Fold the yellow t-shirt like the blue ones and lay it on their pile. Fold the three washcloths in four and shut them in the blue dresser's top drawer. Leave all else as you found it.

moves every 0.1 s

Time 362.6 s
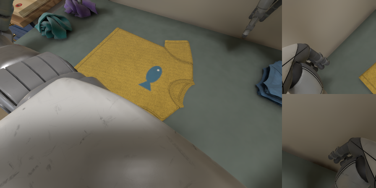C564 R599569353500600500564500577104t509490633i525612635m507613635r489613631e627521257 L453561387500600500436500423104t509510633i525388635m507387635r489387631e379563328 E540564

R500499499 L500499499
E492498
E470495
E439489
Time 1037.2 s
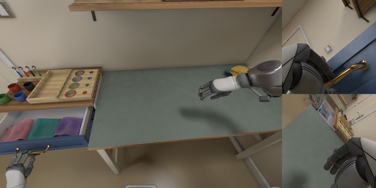C546 R586611350490595530401488504039t514523634i525579635m507579635r489579631e648530267 L355668300477533592508595468012t517462633i524434635m507432635r489433632e385617186 E500546

Lt500498500i500504500m500505500r500504500
Lt500500501
Lt500496499i500501500m500501500
Lt501486496i499506498m500502499
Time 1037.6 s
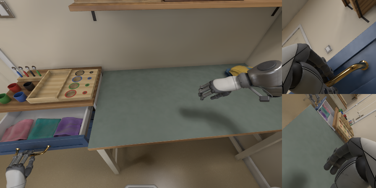C546 R586611350490595530401488504039t514523634i525579635m507579635r489579631e648530267 L355668300477532592508595468008t517461634i524436635m507436635r489436632e385617186 E500546

Lt502478492i499511496m500505498
Lt503475489i498513495m500507497r500504500
Lt502478490r500505498
Lt502479491i499508497r500507497
Lt502479491r500507497
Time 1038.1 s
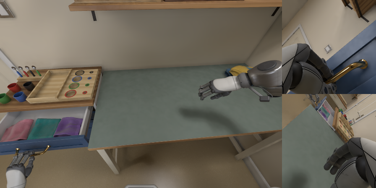C546 R586611350490595530401488504039t514523634i525579635m507579635r489579631e648530266 L355668300477533592508595468000t518455632i524443633m507441633r489436632e385617186 E500546

Lt502478490m499503499r500506498
Lt502477490i499508497
Lt502477490
Lt502477490m500503499
Lt502477490
Lt502477490
Lt502477490
L500498499t502477489m500504498r500505498
L500498501t502477489
L500498504t502477489i498509496
L499497509t502477490
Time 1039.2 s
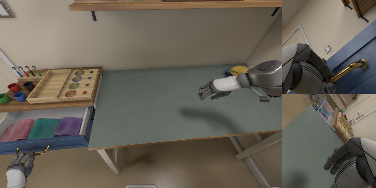C546 R586611350490595530401488504039t514523634i525579635m507579635r489579631e648530266 L355669301478532592508595469000t518454632i524444633m506443633r489438631e385617187 E500546

L499497513t502478490
L499497517t502478491
L499497520t502478490r500501500
L500499499t502478490
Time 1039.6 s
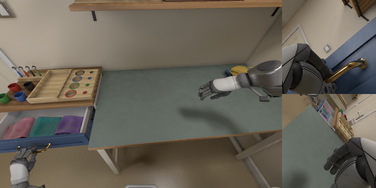C546 R586611350490595530401488504039t514523634i525579635m507579635r489579631e648530267 L354669308477532592508595469000t518454632i523444633m506444632r489442630e384620191 E500546

Lt502478490m500501500
Lt502478490r500501500
Lt502479490
L501498498t502478490i499510496m500502499
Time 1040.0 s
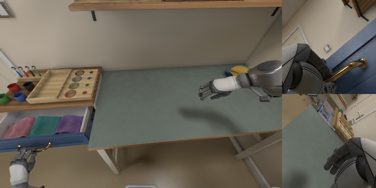C546 R586611350490595530401488504039t514523634i525579635m507579635r489579631e648530266 L354669305478532592508595469000t518453632i523443633m506444632r489441631e385619190 E500546

Lt502478490r500503499
L501498498t502478490
L501498500t502478490
L500497503t502478490
L500497506t502478490
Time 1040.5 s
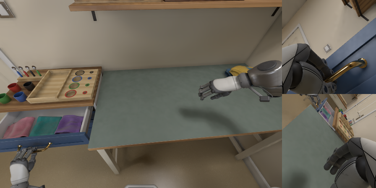C546 R586611350490595530401488504039t514523634i525579635m507579635r489579631e648530266 L354669307477532592508595469000t518453632i524444633m506445632r489443630e385619190 E500546

L500497510t502478490
L499497513t502478490
L499496517t502478490
L500499499t502478490r500501500
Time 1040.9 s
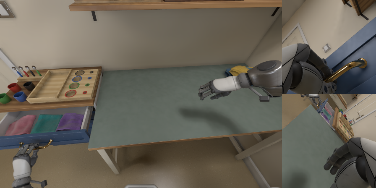C546 R586611350490595530401489504039t514523634i525579635m507579635r489579631e648530266 L354669311478532592508595469000t518453632i524444633m506445632r489444630e384621194 E500546

Lt502478490
Lt502478490
Lt502478490
Lt502478490
Lt502478490
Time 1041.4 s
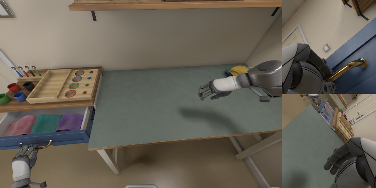C546 R586611350490595530401488504039t514523634i525579635m507579635r489579631e648530266 L354669309478532592508595469000t518453633i524443634m506445632r489443631e385621193 E500546

L501498497500500500500t502479490
L501498498501500500500t501487494i499505498m500498501r500499500
L500498500t499503500i500496501m500492503r500495500
L500498501501501500500t498512502i501490502m500489503r500492501
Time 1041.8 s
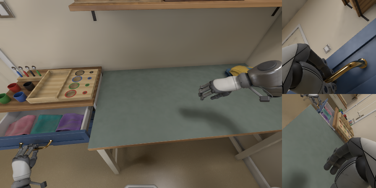C546 R586611350490595530401488504039t514523634i525579635m507579635r489579631e648530266 L354669310478531592507595470000t518455633i524441634m506440634r489440631e385621193 E500546

L500499503502501501500t498513502m500491502r500491501
L500500506t498512502i500494501
L499500508502501500500t499504500
L498501510
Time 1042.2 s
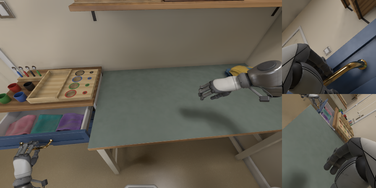C546 R586611350490595530401488504039t514523634i525579635m507579635r489579631e648530267 L353668313479528594506596473017t516467635i525435635m506433635r489432632e384622196 E500546

L498501515501501500500i500497501
L497501519501501501500t500499500
L497500521502500501500i501496501
L497500522502500500500
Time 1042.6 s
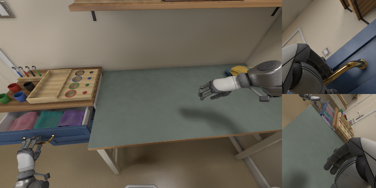C546 R586611350490595530401488504039t514523634i525579635m507579635r489579631e648530267 L353668320480525595505597475016t516466634i525435635m506433635r489432632e383625203 E500546

L498500522i501496501
L498500522501501500500i501495501
L498500522502501500500
L498500522i501494501
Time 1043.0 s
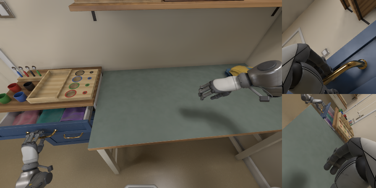C546 R586611350490595530401488504039t514523634i525579635m507579635r489579631e648530267 L352668329481523596505597478016t516466634i525435635m506433635r489432632e383627212 E500546

L498500522501500501500
L498500522i500494502e497503523
L498499522i500493502
L498499523
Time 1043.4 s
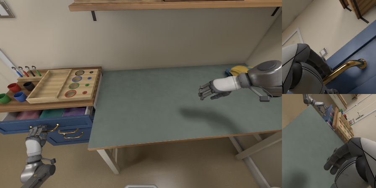C546 R586611350490595530401488504039t514523634i525579635m507579635r489579631e648530266 L351669338481522596504598479016t516466634i524434635m506433635r489432632e382629220 E500546

L498499523
L498499522
L498499522i501494502
L498499522i501494502
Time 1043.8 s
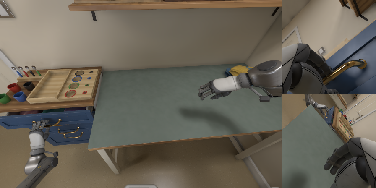C546 R586611350490595530401488504039t514523634i525579635m507579635r489579631e648530266 L350669347481522596504598479016t516466634i524433635m506433635r489432632e383630229 E500546

L498499522
L498499522
L498499522i501494501
L498499520
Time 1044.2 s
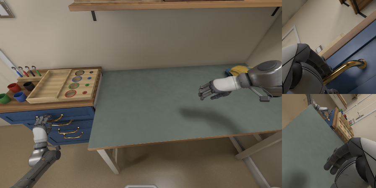C546 R586611350490595530401488504039t514523634i525579635m507579635r489579631e648530266 L349669356481522596504598479017t516466634i525432636m506433635r489432632e384631238 E500546

L499499517
L499499514i501495501
L499498511
L500498507i501496501
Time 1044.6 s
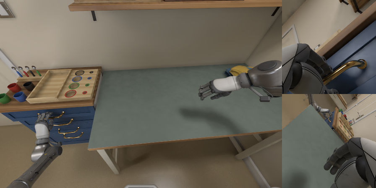C546 R586611349490595530401488504039t514523634i525579635m507579635r489579631e648530266 L349669361481522596504598479017t516466634i525432636m506433635r489432632e385631244 E500546

L500499503
hold
Li501497501
hold
L500499502i500497501
L500499504i500498501
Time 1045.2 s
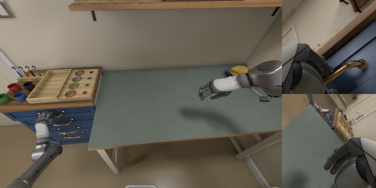C546 R586611349490595530401488504039t514523634i525579635m507579635r489579631e648530266 L349668361481522596504598478017t516466634i525432636m506433635r489432632e385631245 E500546

L499500506
L499500505i500498500
L500499504
L500499503i500502499
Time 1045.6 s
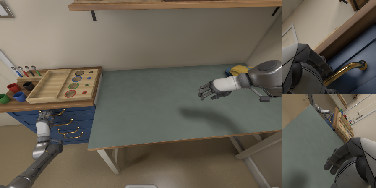C546 R586611349490595530401488504039t514523634i525579635m507579635r489579631e648530266 L349669364481522596504598478018t516466634i525430636m506433635r489432632e385631247 E500546

L499499504i500503499
L499499504
L500499504
L500499504
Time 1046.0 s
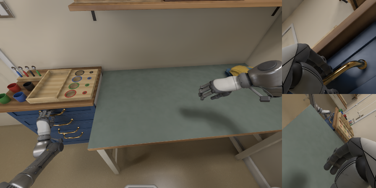C546 R586611349490595530401488504039t514523634i525579635m507579635r489579631e648530266 L348669366481522596504598478017t516466634i525433635m506433635r489432632e386630249 E500546

L500499504
L500500503
L499500505
L499501506i500498501
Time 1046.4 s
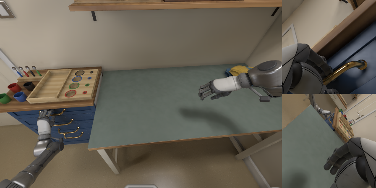C546 R586611350490595530401488504039t514523634i525579635m507579635r489579631e648530266 L348668367481521596504598479016t516466634i525435634m506433635r489432632e386630252 E500546

L500500500500500500500
L500501499
Li500497501
hold
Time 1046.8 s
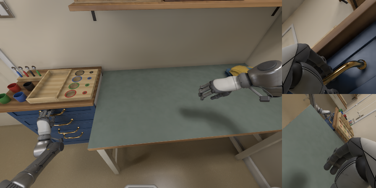C546 R586611350490595530401488504039t514523634i525579635m507579635r489579631e648530266 L348668366481521596504598479016t516466634i525434635m506433635r489432632e386630251 E500546

Li500497501
hold
Lt500501500i500496502m500499500r500499500
Lt500503500i500494502m500497500r500497500
L499499499t500501500i500495501m500499500r500499500
L499499498t499503500i500491501m500497500r500497500
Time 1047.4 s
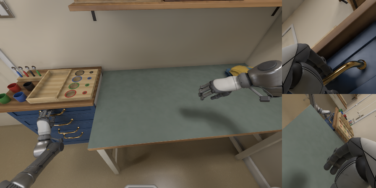C546 R586611349490595530401488504039t514523634i525579635m507579635r489579631e648530266 L348668366481521596504598479020t516468634i524432636m506431635r489430632e386630251 E500546

L500499497t500499500i501493501m501500500r500500499
L500498495t500503500i501491501m500497500r500497500
L500497493t500501500i501495500m500499500r499500500
L501497489t499504500i500499499m500496500r500496500
